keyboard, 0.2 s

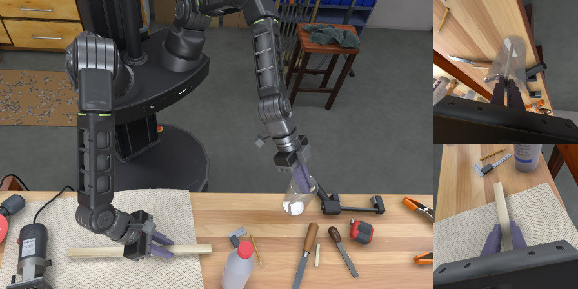R -67 917 342, 56 83 4, 6 1 -100, 21. L 316 822 497, 47 78 -40, 59 6 80, 8. Camera 940, 6 79 61, 100 -7 0

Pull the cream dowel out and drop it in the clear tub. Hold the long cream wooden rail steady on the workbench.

R> z16 L> z15
